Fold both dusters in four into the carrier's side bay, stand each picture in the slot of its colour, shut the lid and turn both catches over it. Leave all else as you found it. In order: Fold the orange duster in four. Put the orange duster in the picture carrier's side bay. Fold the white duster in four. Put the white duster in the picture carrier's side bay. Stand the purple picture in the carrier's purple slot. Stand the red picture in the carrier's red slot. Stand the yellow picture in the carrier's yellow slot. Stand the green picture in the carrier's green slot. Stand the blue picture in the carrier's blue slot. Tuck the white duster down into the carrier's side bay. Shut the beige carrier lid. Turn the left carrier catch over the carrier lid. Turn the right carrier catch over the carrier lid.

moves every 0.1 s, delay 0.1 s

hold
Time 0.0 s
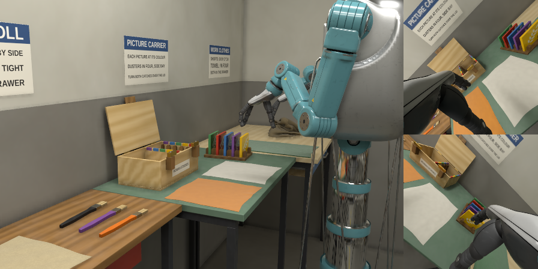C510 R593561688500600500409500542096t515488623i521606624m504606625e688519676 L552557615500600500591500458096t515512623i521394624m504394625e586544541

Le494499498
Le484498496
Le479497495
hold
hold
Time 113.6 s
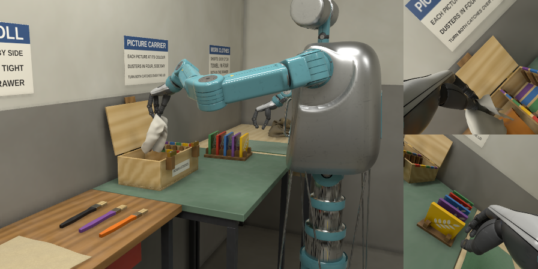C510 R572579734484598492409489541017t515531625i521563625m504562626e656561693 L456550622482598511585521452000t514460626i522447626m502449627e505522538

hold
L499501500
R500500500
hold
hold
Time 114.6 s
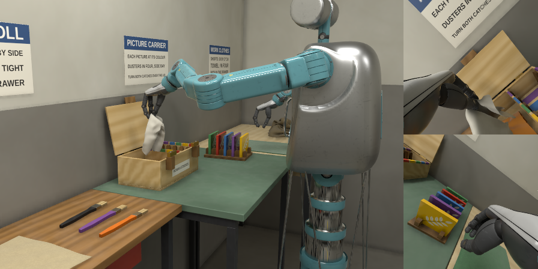C510 R574578740485599493412490547017t515531625i521563625m504562626e656560694 L450550624481598509589521460000t514460626i522447626m502449627e505521541

hold
hold
hold
hold
hold
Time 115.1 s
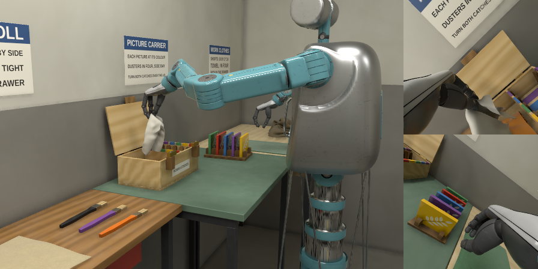C510 R574578740485599493412490547017t515531625i521563625m504562626e656560694 L450550624481598509589521460000t514460626i522447626m502449627e505521541

hold
hold
hold
hold
hold
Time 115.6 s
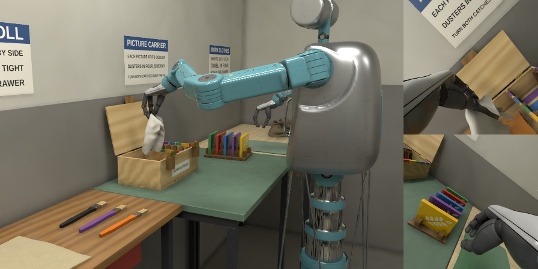C510 R574578740485599493412490547017t515531625i521563625m504562626e656560694 L450550624481598509589521460000t514460626i522447626m502449627e505521541

hold
hold
hold
hold
hold
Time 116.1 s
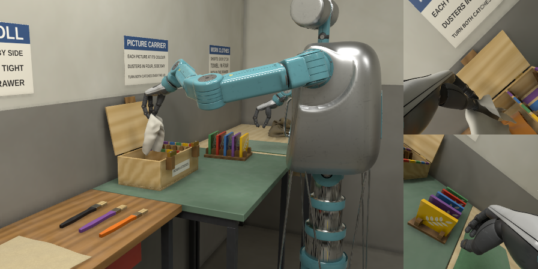C510 R574578740485599493412490547017t515531625i521563625m504562626e656560694 L450550624481598509589521460000t514460626i522447626m502449627e505521541

hold
L506509497497500494500e499496502
L512519494494500487500
L514524494493500484500
L513527495493500485500
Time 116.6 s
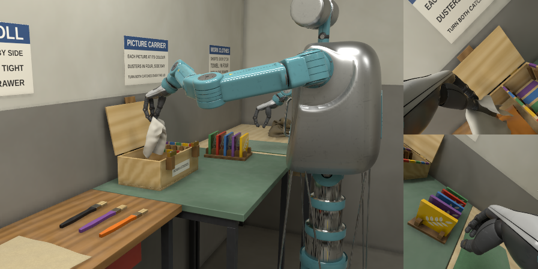C510 R574578740485599493412490547017t515531625i521563625m504562626e656560694 L453554622490599505591511459000t514460626i522447626m502449627e505521541

L511530496494500487500
L509532496495500489500
L507532496496500491500
L505530498497500493500
L500528500
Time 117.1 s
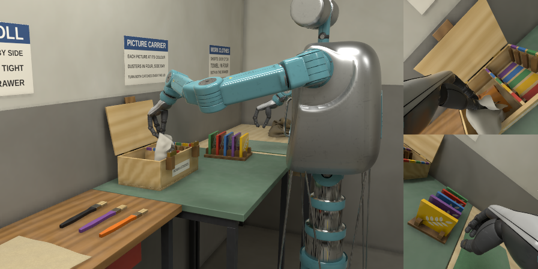C510 R574578740485599493412490547017t515531625i521563625m504562626e656560694 L459570619512599495590487459000t514460626i522447626m502449627e506525545

L494524502500500500500
L487521506501500503500
L481518508502500505500
L480519509503500507500
L481521508504500509500
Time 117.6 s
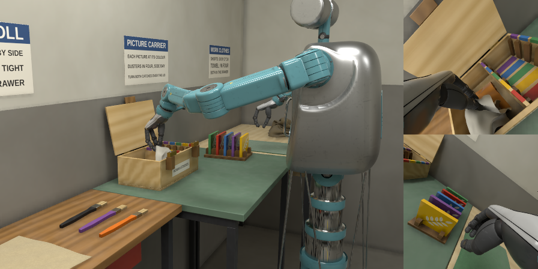C510 R574578740485599493412490547017t515531625i521563625m504562626e656560694 L456581621513599494590485459000t514459626i522447626m502449627e508529550

L483522508504500510500
L484523507505500511500e504511506
L487525506505500511500e505512504
L490525504505499510500
L494523503504500508500
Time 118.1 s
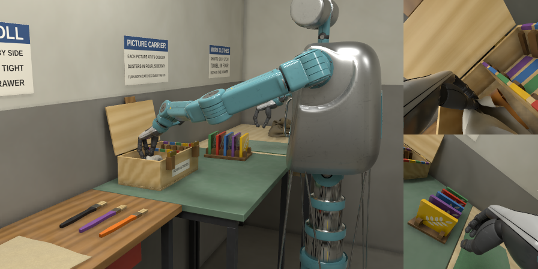C510 R574578740485599493412490547017t515531625i521563625m504562626e656560694 L445594625495600502591505459000t514459626i522447626m502449627e510535555

L496520503503500507500
L497514502502500506500
L498508501
L499504500501500501500
hold
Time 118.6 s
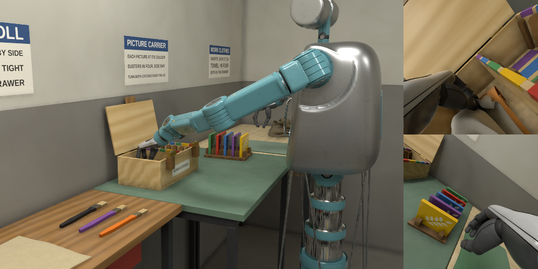C510 R574578740485599493412490547017t515531625i521563625m504562626e656560694 L443603627485599506590517460000t514459626i522447626m502449627e513540556

hold
hold
L503482498
L507463497499500499500
L508454496
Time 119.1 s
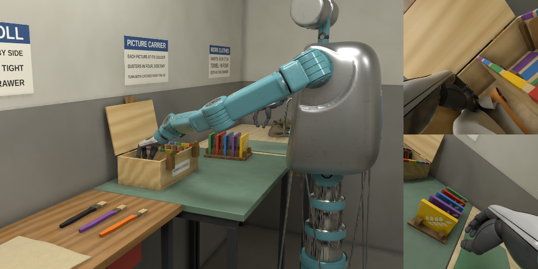C510 R574578740485599492412490547017t515531625i521563625m504562626e656560694 L443599626484599507590517460000t514459626i522447626m502449627e513540555

L509454496499500498500e489480482
L508453497499502498500
L507450497499506498500
L507447496500510499500
L507444496500513499500
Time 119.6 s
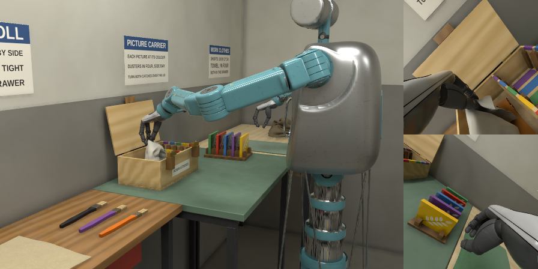C510 R574578740485599492412490547017t515531625i521563625m504562626e656560694 L448574625487599506588514455000t514459626i522447626m502449627e507530545

L507443497500514499500
L509444498500516500500e494473486
L518455497500519500500e496478483
L527468497501521500500e499486480
L536483497501523500500
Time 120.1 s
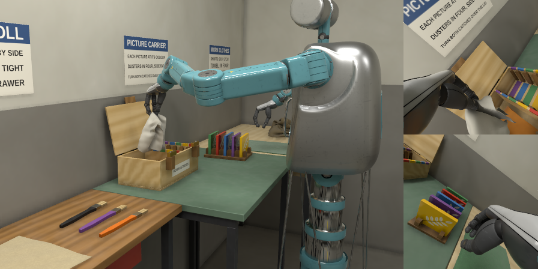C510 R574578740485599492412490547017t515531625i521563625m504562626e656561694 L455547623489599510571515431000t514459626i522448626m502449627e504518536

L541494498501525500500
L544501498501526499500
L545502498502526499500
L546503497502525500500
L546503498502525500500
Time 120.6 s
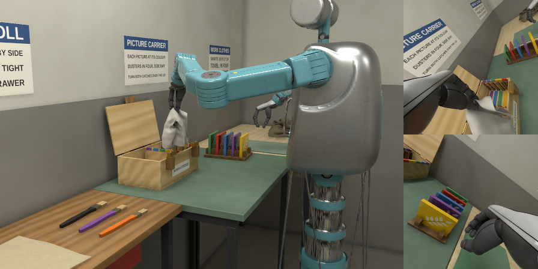C510 R574578740485599492412490547017t515531625i521563625m504562626e656560694 L477544622494599516533517407000t513459626i522448626m502449627e506519525

L546503498502526500500
L546504498501526499500
L545505499501526499500
L545507500501526499500
L546511501502525499500e501508503
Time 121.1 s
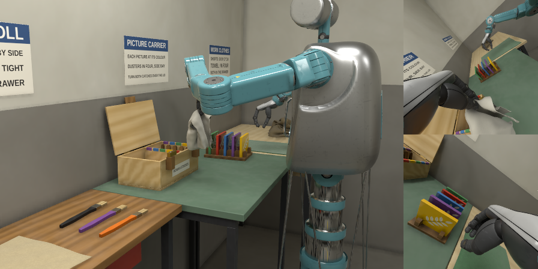C510 R574578740485599493412490547017t515531625i521563625m504562626e656560694 L501546621502598520488520403000t513459626i522448626m502449627e508522520

L547515501502525499500
L547519501501525499500
L547521502501525499500
L546523503501525498500
L546524503501525498500
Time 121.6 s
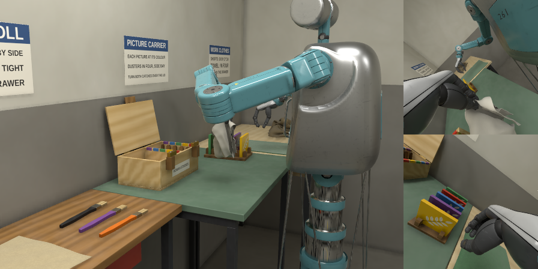C510 R574578740485599493412490547017t515531625i521563625m504562626e656561694 L526555621512597519447523418000t513459626i522448626m502449627e509529524

L545524504501524499500
L544524503501524499500
L537527502501521499500
L527531500501517499500
L511533497500510499500e507512505
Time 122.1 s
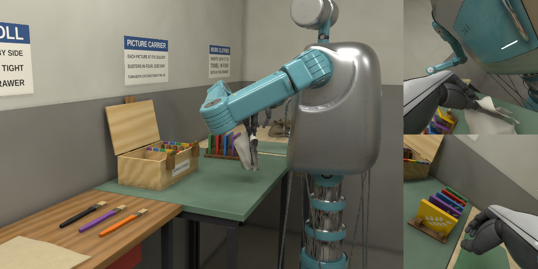C510 R574578740485599493412490547017t515531625i521563625m504562626e656561694 L548569623521597514419526448000t513459626i522448626m502449627e511539535

L496533494
L485530491
L479526488501500499500
L475523486
L474521485501500499500
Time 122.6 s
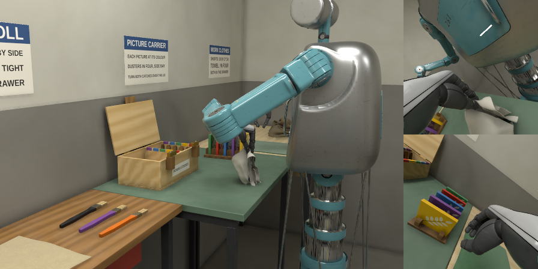C510 R574578740485599493412490547017t515531625i521563625m504562626e656560694 L544584618524596514416527453000t513459626i522448626m502449627e515544534

L474519485501500498500
L473519485
L473519485501500499500
L474518485501500498500
L474517485501500498500
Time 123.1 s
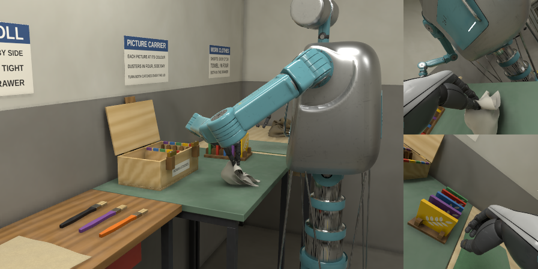C510 R574578740485599493412490547017t515531625i521563625m504562626e656560694 L530595610527595516417531454000t513459626i522448626m502449627e517546529

L474516485501500498500
L474515485
L475514486501500499500
L476513487501500499500
L476512487500500498500
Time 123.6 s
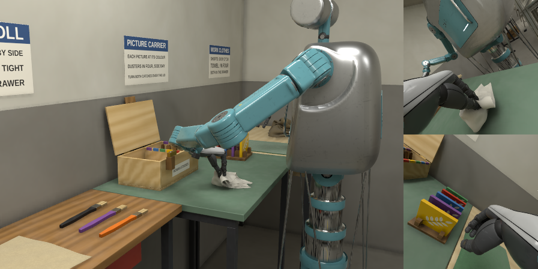C510 R574578740485599493412490547017t515531625i521563625m504562626e656560694 L516603602530594518418535454000t513459626i522448626m502449627e518547530

L478510487500500499500
L481509489501500499500
L487507492
L492504496
hold
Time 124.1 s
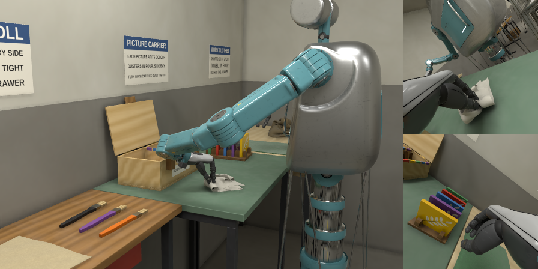C510 R574578740485599493412490547017t515531625i521563625m504562626e656560694 L507607597533592519419538455000t513459626i522448626m502449627e517547535

hold
hold
R493504475501495500500t500495500i500505500m500505500
R486508451502490501500t500494500i500507500m500507500
R482510440502488501500
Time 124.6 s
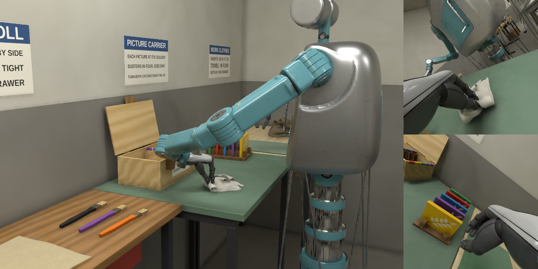C510 R572579733485599493410489542021t515528625i521565625m504565626e657561693 L507607597533593519419538455000t513459626i522448626m502449627e517547536

R482510440502487501500
R482510441502487501500e498512482
R483510441501487501500
R482509440501488501500
R482509440501488501500
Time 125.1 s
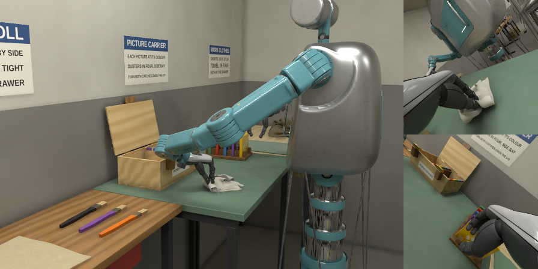C510 R562584701485599493403487520029t515525625i521569625m504569626e657567683 L507607597532593519419538455000t513459626i522448626m502449627e516547535

R482509441501487501500
R483510441501487501500e487512481
R483510441502487501500e484513478
R482509441502488501500
R482509441501488501500
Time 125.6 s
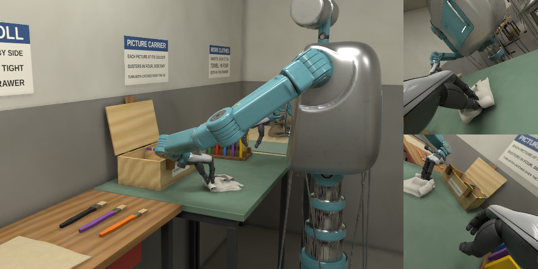C510 R553589670485599494401485497029t515525625i521569625m504569626e651573674 L507607597532593519419537455000t513459626i522448626m502449627e516547536

R482509441501487502500
R483510440501487502500
R483510440502487501500
R482509441502487501500e473506489
R482509441501488501500e468503503
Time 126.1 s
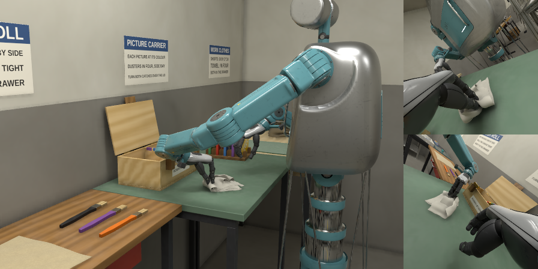C510 R544594641485599493404484477029t515525625i521569625m504569626e639578663 L507607597532593519419537455000t513459626i522448626m502449627e517547536

R483509443501488501500e464500511
R485508449501489501500e463498512
R490506467500493501500e473497510
R496503485499497500500e486498508
hold
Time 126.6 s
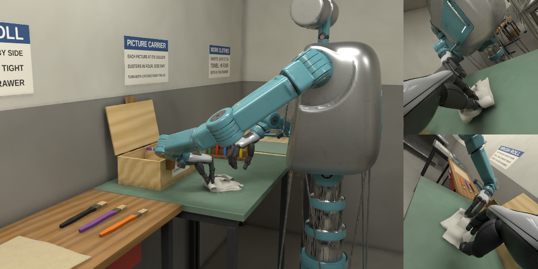C510 R536598614484599494411483458029t515525625i521569625m504569626e622579665 L506607597533593519419538455000t513459626i522448626m502449627e516547536

hold
hold
R499500500500500500500
hold
R495501497499500504500t500506500i500495500m500494500
R487503490496502509500
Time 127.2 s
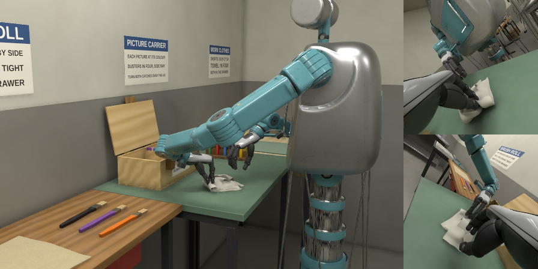C510 R536598614485599493411483458029t515525625i521569625m504569626e621578666 L507607597532593519419538455000t513459626i522448626m502449627e516547535

R481505485494503513500t500506500i500495500m500494500
R479505483493503515500t500505500i500495500m500494500
R479506483493503515500t500505500i500495500m500494500
R480507484494503515500t500505500i500495500m500494500
R485511488495503512500t500504500i500495500
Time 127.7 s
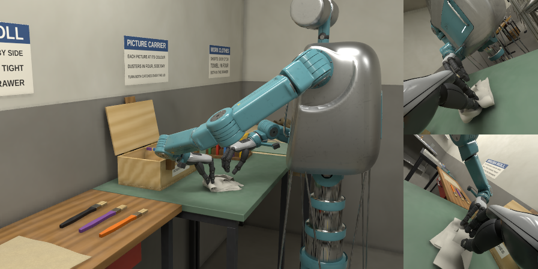C510 R526600606463592485415460464013t515533625i521562625m504560626e624580660 L507607597532593519419537455000t513459626i522448626m502449627e516547535

R492515493t500504499i500497499m500498499
R496517497t501510497i500494498m500496498
R498517498t500501500i500499500m500500499
R500515499i500502500
R501513499t499500500i499500500m500500501
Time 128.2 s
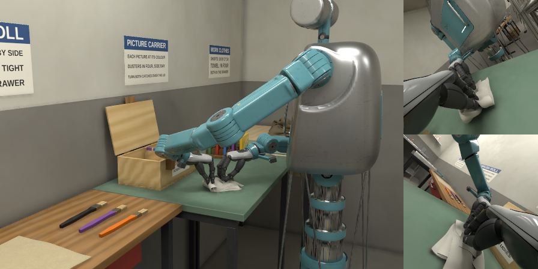C510 R521608602454587482419450468000t516542623i521555624m504555624e625580655 L507607597532593519419537455000t513459626i522448626m502449627e516547535

R504510500t500505498i500497499m500497500
R508505500
R510502501t501501500i500498500
R511501500t500498501i500499500m500501500
R512501500t500497501i499500500m500501500
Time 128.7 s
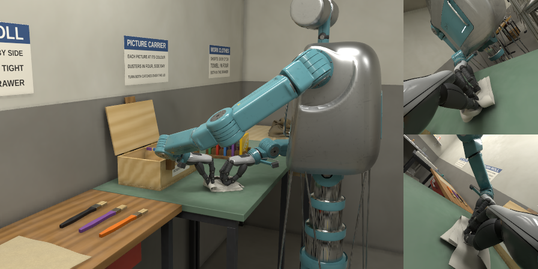C510 R523611602453587482419450468000t515544622i521555625m504553625e628580654 L507607597533593519419538455000t513459626i522448626m502449627e516547535

R512501501
R511502501t500496501
R508501500t500492503i501500501m500502501
R507501500t500491503
R506502500t501490503
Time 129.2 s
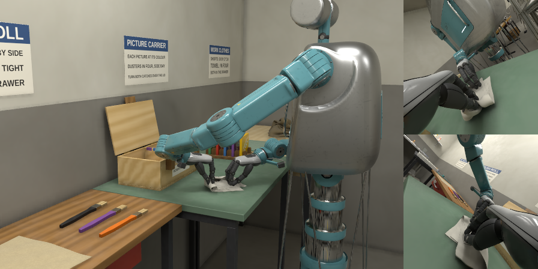C510 R529611602453587482419450468000t515544622i520556625m504555625e634580654 L507607597533593519419538455000t513459626i522448626m502449627e517547535

R505502501t501489503m500501500
Rt501488503
Rt501488503
R501503500t501488503
Rt501487503
hold
Rt500487503 L498503499
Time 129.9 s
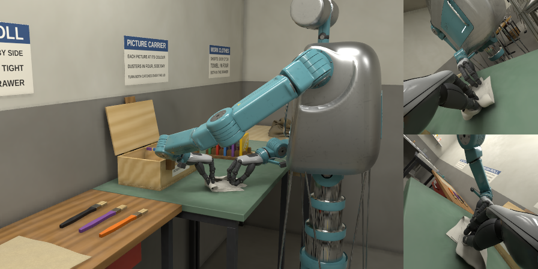C510 R530611603453586482420450469001t515541624i521556626m504557625e635580654 L507607597533593519419538455000t513459626i522448626m502449627e517547535

Rt500486503 L498507499
L497508499
Rt500486503 L498508499t506463483i496524488
Rt500485502 L498505499t505475489i498515493m503507495
Lt503498497i499497498m501493498
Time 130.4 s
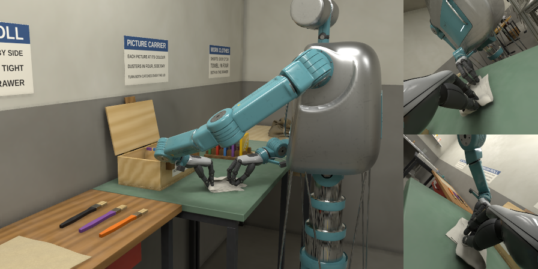C510 R530611602453586482420450469002t515539624i521556626m504557625e635580654 L506610597533593519419538455000t513459626i522448626m501449627e517548538

Lt502514499i498484500m502488499
Rt500485503 Lt501518499i498482500m501484499
Lt501519500i498483500m502486500
Lt500508500i499493500m501492500
Lt500505500i499499500m500498500
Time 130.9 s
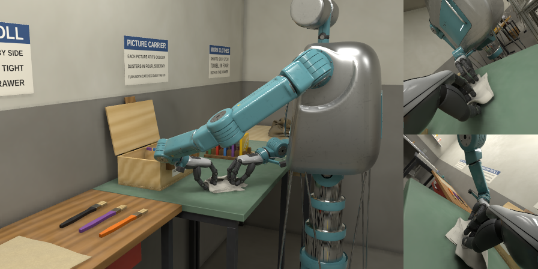C510 R530610602453586482420449469005t515536624i521556626m504557625e635580654 L506611596532593519419538455025t515472624i522432626m504433625e517548538

Rt501488503 L500501500t499504500
hold
Lt499505501
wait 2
Rt500488502
L499499500500499500500t499505501e498496497
L498489499498496502500
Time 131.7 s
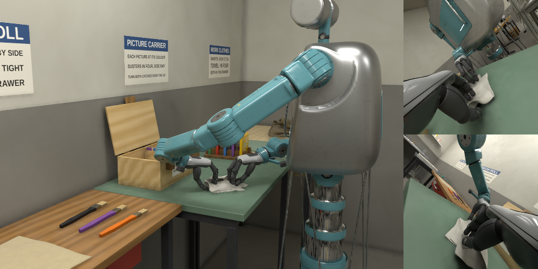C510 R531610602453586482420449469004t515537625i521556626m504557625e635580654 L506611596532593519419537454029t515475624i521431625m504431625e517548538

L498477499497492505500t500500501i500503500m500503500
L500472500496489506500t500494500i500505500m500505500
L502474501495487505500t500492499
R501503501 L504482504495482503500t500493499m500501500
R501498501 L506491505495477502500t501488497i500507498m500503499
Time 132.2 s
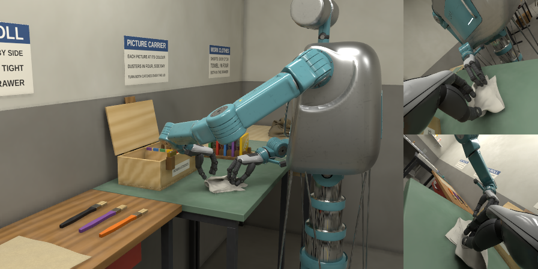C510 R531610602453586482420450469004t515537625i521556626m504557625e635580654 L505599597521596516426526438023t515473624i521435626m504435625e516543524

R501488502t500489502 L507496505495474501500t500499500i500502500m500501500
R501478505t500489501i500503500m500503500 L508498507495474501500t501496499i500504499m500503500e507493475
R502478517502498497500t500493500i500507500m500506500 L509498508495474501500t500504501i500497501m500499501
R504484531504496493500t500502499 L509498508495474501500t500503501
R505489538504496491500t500506498 L509499508495474501500
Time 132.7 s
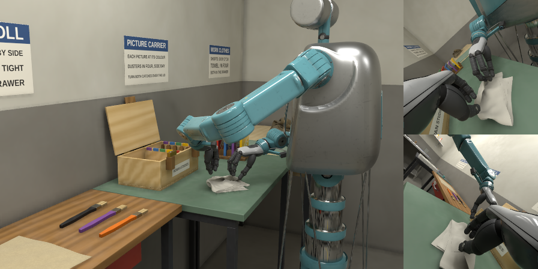C510 R532603608457589483418453466021t515524626i521560626m504560625e635580659 L509598600511598514462517409016t515468624i521438625m504437625e520540510

R506490539504496491500 L509499508495475501500
R506491539504496492500t500504499 L509498508495475501500
R506491540504495492500 L509498508495474501500
R505492541504496491500 L509498508495474501500
R505492540504496491500 L508498509495474501500
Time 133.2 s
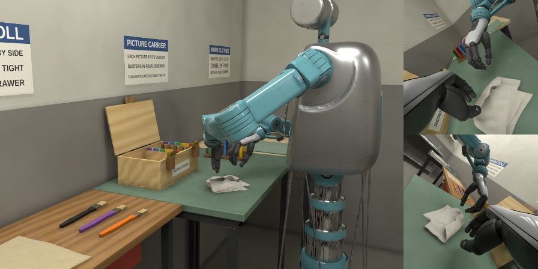C510 R536598629472595487415469456017t515530625i521563626m504562625e629574683 L514597604504600507507507400019t515470624i521436625m504436626e522538506

R505492537504496492500 L507498508495475502500
R505493533504496492500 L507498507495477502500
R504496523 L504499505497484501500
R501498512501499497500 L502500503499492500500
hold
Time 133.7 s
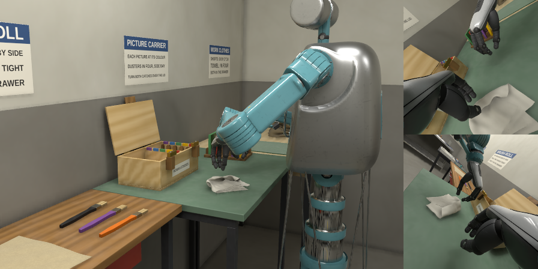C510 R539595645484598491415482450017t515531625i521563626m504562625e626564699 L517596607500600500542500409019t515470624i521436625m504436626e524547511

R500500500
hold
hold
hold
L508509499502506501500
L515519499504512502500
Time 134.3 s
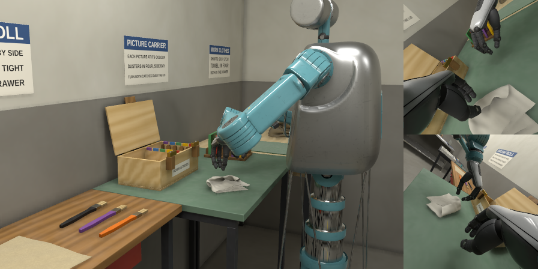C510 R539595645485599492415483450017t515531625i521563626m504562625e626563700 L517596607500600501542501409019t515470624i521436625m504436626e525548512

L517523499504512502500
L513523500504510502500
L507523500
L502523500
L501517500
